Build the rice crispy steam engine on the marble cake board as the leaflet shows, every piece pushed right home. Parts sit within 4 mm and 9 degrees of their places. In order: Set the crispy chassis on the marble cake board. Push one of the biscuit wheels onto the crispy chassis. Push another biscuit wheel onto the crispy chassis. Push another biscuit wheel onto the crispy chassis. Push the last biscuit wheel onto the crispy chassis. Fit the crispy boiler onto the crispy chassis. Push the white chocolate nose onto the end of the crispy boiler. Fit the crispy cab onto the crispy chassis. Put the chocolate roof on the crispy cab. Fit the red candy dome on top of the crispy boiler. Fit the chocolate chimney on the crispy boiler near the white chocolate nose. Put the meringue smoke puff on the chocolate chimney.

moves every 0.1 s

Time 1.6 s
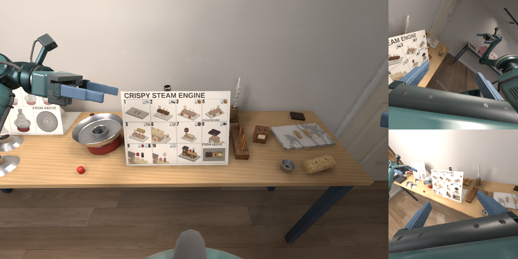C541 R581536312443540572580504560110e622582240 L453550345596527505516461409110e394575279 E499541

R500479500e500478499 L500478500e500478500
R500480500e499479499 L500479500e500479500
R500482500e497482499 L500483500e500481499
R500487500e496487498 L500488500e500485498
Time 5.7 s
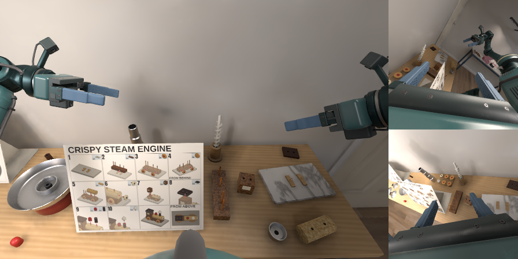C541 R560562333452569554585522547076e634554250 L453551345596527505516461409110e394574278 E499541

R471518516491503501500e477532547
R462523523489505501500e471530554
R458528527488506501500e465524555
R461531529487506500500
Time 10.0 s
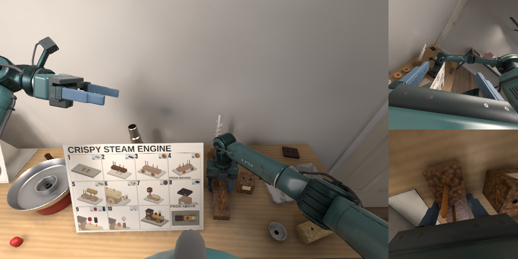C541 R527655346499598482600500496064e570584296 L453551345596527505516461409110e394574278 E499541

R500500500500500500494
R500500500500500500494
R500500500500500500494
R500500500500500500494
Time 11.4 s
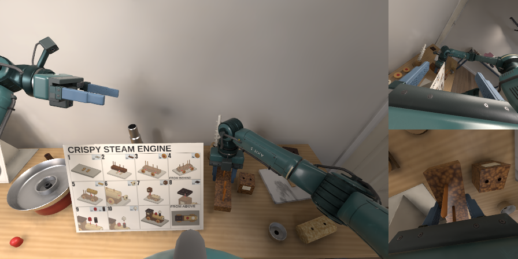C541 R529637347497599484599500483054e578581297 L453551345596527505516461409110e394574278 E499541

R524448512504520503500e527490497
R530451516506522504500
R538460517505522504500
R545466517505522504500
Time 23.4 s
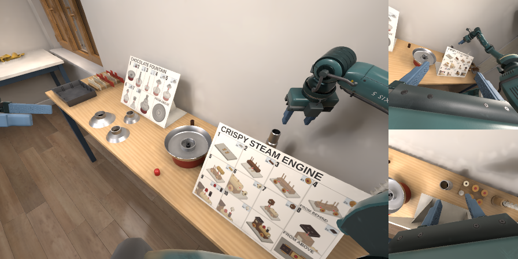C542 R585588364509596526599493492056e623547289 L423551327591527531540461417110e385574246 E483541

R543540487482478491500
R545541487481477492500
R544542488481476493500
R542543488481476494500
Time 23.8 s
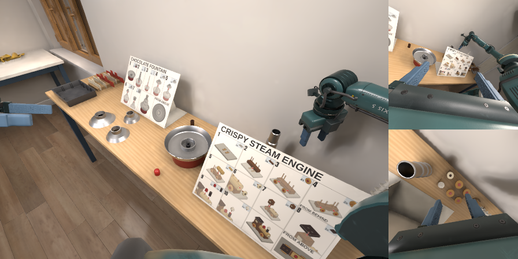C542 R603606359516599504595484528056e624547287 L423551327591527531540461417110e385574246 E483541

R540544488480476496500
R538545487480477497500
R531543487481480498500
R525540486484484499500
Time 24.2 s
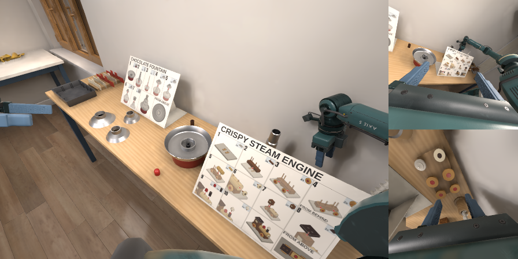C542 R619625353523596482579492561056e620555291 L423551327591527531540461417110e385574246 E483541

R517534488489489500500
R512528490493494500500
R506519494
R503512497
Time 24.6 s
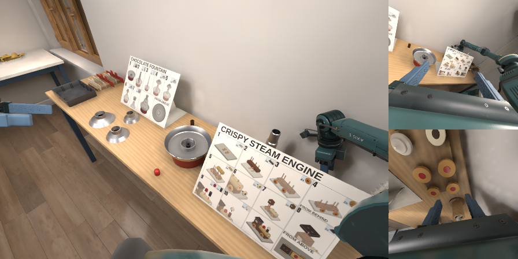C542 R625637349525593473572500569056e617561293 L423551327591527531540461417110e385574246 E483541

R502506499
R501503499
hold
hold
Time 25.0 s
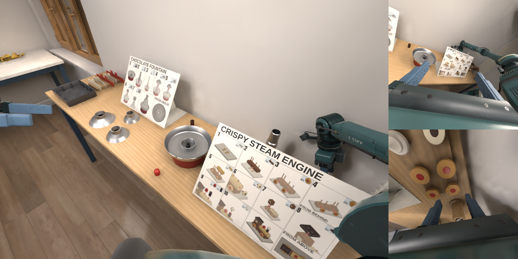C542 R625638349526593473572500569056e616561293 L423551327591527531540461417110e385574246 E483541

hold
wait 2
R502509498
R505519496
R506525494499499499500
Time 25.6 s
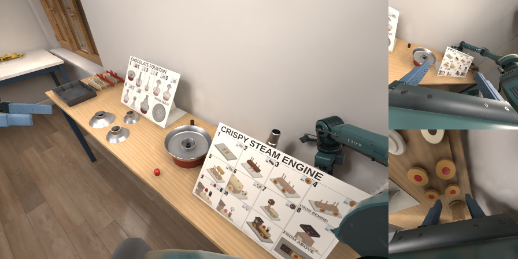C542 R626642348526593473572500569056e616563293 L423551327591527531540461417110e385574246 E483541

R506525494
R505521494
R504514496
R502507498
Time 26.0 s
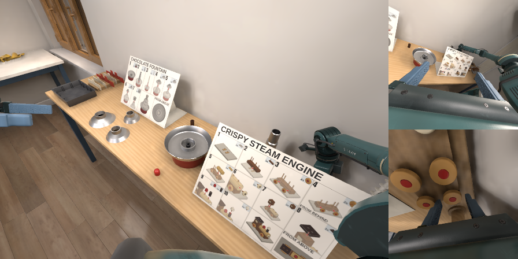C542 R628651346527592473572500570056e614567293 L423551327591527531540461417110e385574246 E483541

hold
R500500500
R500500500500500500493
hold
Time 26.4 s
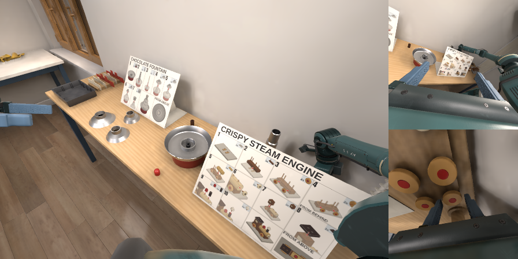C542 R629651345527592473572500570049e614567293 L423551327591527531540461417110e385574246 E483541

R500500500500500500493
R500499500500500500493
R500499500500500500493
R500500500
hold
R500500500500500500493
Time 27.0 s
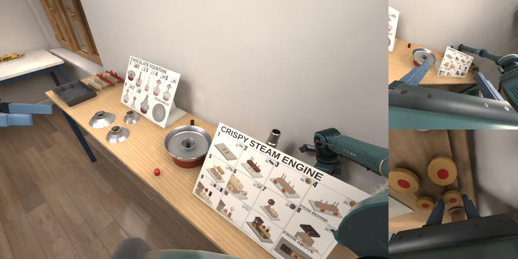C542 R629651345527592473572500570042e614567293 L423551327591527531540461417110e385574246 E483541

hold
hold
R500493501
R499484501
R497473502502499501500
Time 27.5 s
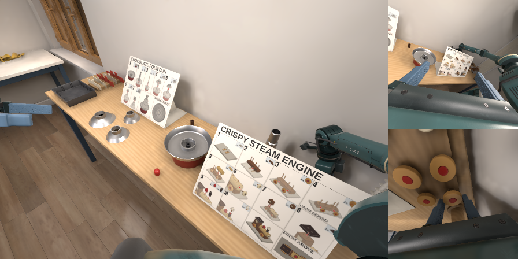C542 R628647346527593473572500570042e615565293 L423551327591527531540461417110e385574246 E483541

R494464503503496502500
R489456505505493504500
R483452508507490505500
R477450511509488506500
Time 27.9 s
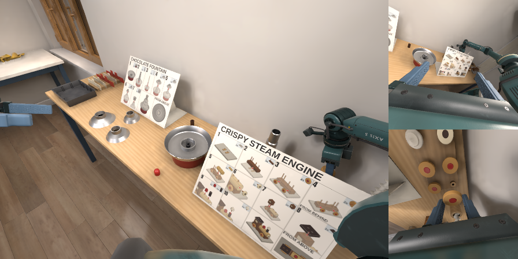C542 R623628348524596485563497578042e623553287 L423551327591527531540461417110e385574246 E483541

R472451513510487506500
R468453514510486506500
R465454515510486505500
R463456515510486505500
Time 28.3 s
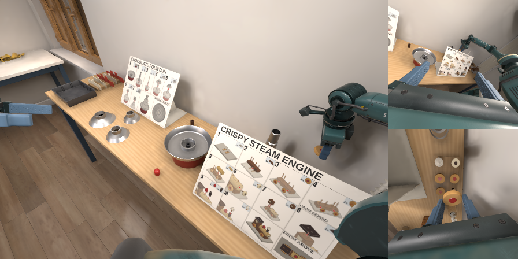C542 R609608354518598504547488588042e626542283 L423551327591527531540461417110e385574246 E483541

R462458515511486504500
R461459516511486503500
R459460517511486503500
R458465517511487502500
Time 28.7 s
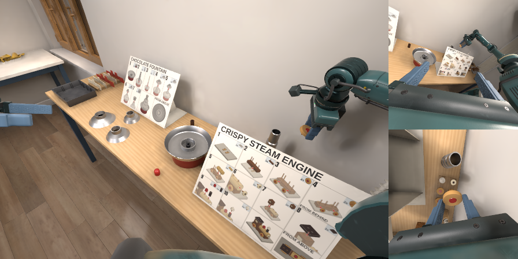C542 R592591361511597523529475592042e626541284 L423551327591527531540461417110e385574246 E483541

R457467517510488502500
R462474515508491501500
R470481512505494500500
R483490507503497500500
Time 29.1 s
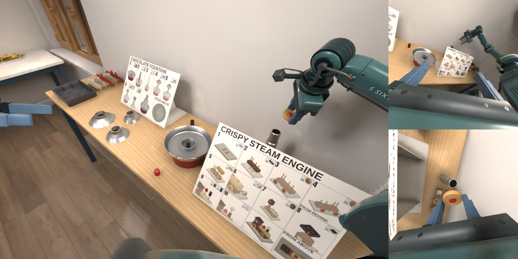C542 R577580366507594533518466592042e622547291 L423551327591527531540461417110e385574246 E483541

hold
R500500500
hold
B500500499
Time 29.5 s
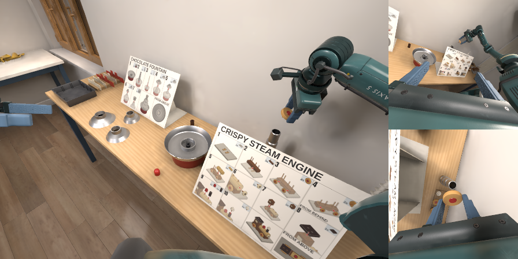C542 R577580366507594534518465592042e621548293 L423551327591527531540461417110e385574246 E483541

B498497490
B494493474
B490489457
B486486443
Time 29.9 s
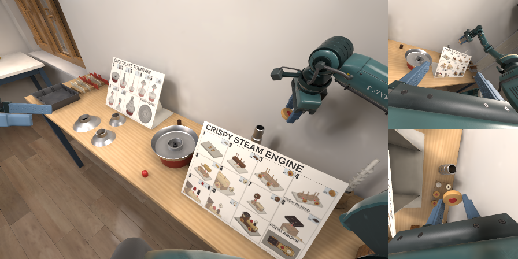C542 R577580366507594534518465592042e618548295 L423551327591527531540461417110e384574244 E483541

B484484435
B484483433
B485485439
B488487448
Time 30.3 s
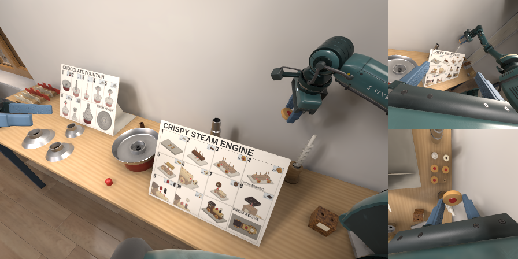C542 R577580366506594534518465592042e618548295 L423551327591527531540461417110e383574244 E483541

B491491463
B496495482
B499497489
B500493481
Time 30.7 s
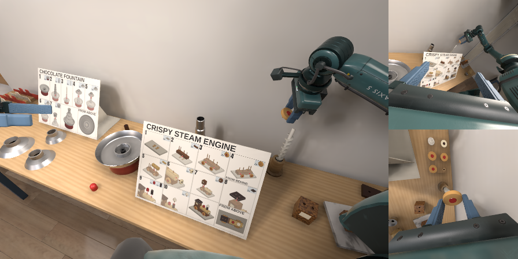C541 R577580366507594534518465592042e621548293 L423551327591527531540461417110e385574246 E483541

B498486463
B497480447
B496476437
B496475434
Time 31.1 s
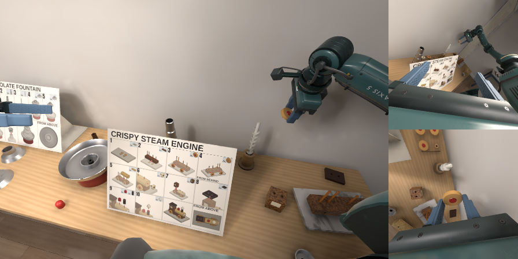C542 R577580366507594534518465592042e621548292 L423551327591527531540461417110e385574246 E483541

B496476436
B497479445
B498485459
B499492477
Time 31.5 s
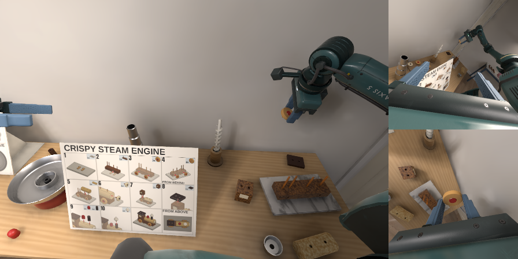C542 R577580366506594534518465592042e619548293 L423551327591528531540461417110e383574245 E483541

hold
hold
hold
hold
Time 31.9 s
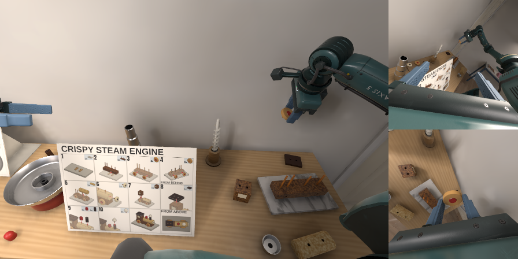C542 R577580366507594534518465592042e621548293 L423551327591527531540461417110e385574246 E483541

hold
hold
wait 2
Re497510501
Re495517502
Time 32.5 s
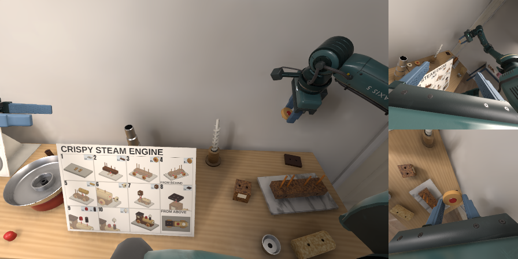C542 R577580366507594534518465592042e620550293 L423551327591527531540461417110e385574246 E483541

Re493519503
Re492520503
Re490522504
R501499499e492518503
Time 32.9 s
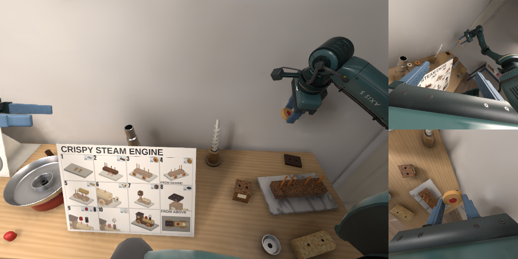C542 R577580366506594534518465592042e617558294 L423551327591527531540461417110e385574246 E483541

R505487497501500500500e502498498
R511472495503500501500e514476491
R520459492506500502500e523463480
R526457489507501503500e522464475
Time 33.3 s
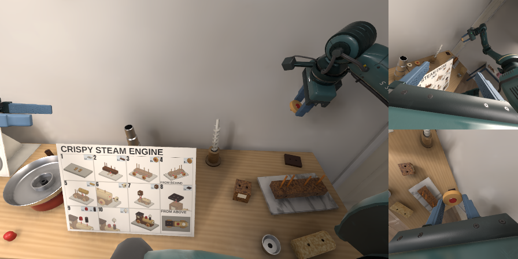C542 R582570364506592538518461590042e622551290 L423551327591527531540461417110e385574246 E483541

R522468491505501502500e518466475
R514483495503500501500
R510490497503500501500e507485486 Le500500499
R509491497502501501500e502504494
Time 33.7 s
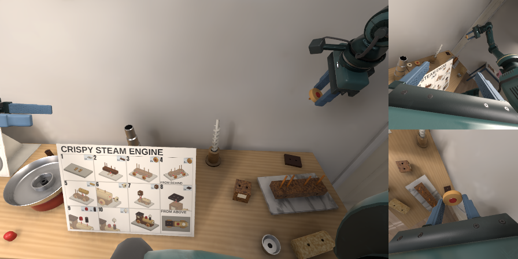C542 R589560361504590544520456588042e628540281 L423551327591527531540461417110e385574246 E483541

R511491497502501501500e500517497
R511491497502501501500
R511492496502501501500
R511491496502501501500
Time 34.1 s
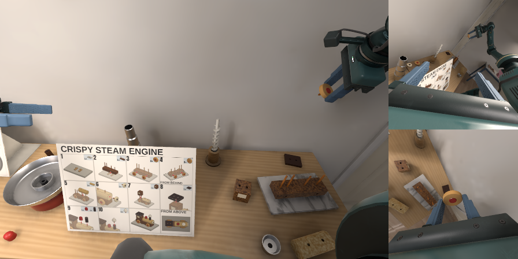C542 R593556360502588547522454586042e627547281 L423551327591527531540461417110e385574246 E483541

R521488493504502502500
R538482487507503504500e496530491
R549485480509505506500e498531480
R551493475509507507500e499529473
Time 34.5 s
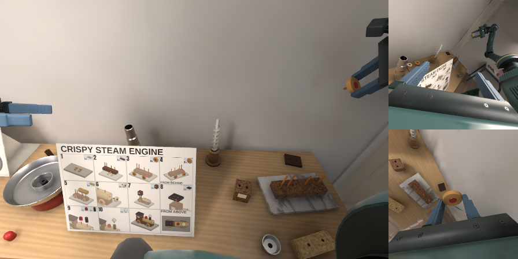C542 R607550355499584555528448580042e625559276 L423551327591527531540461417110e385574246 E483541

R545506470509508508500e496534467
R536520468508508509500e492538459
R525534468508509510500e488538447
R513544469508510511500e480540441
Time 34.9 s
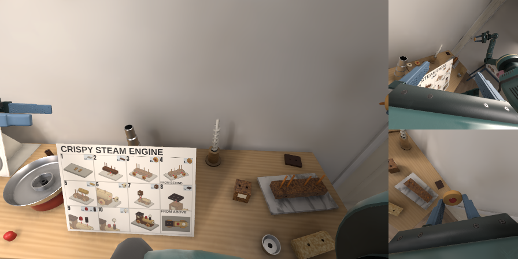C542 R623558342495576565545443569042e622575259 L423551327591527531540461417110e385574246 E483541

R503549472508511512500e468545448
R497553477508511514500
R493557482508512516500
R490558485507512518500
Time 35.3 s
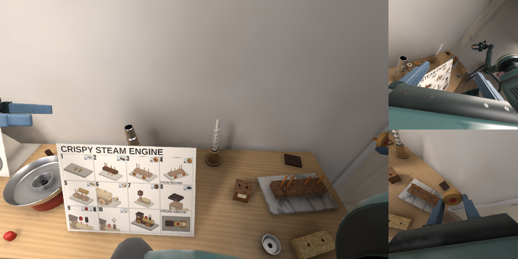C542 R623576333493567574563446555042e605594240 L423551327591527531540461417110e385574246 E483541

R490559488507512519500
R491559491507512520500e439528484
R492560493506512522500e442523492
R492559495505512523500e448516497
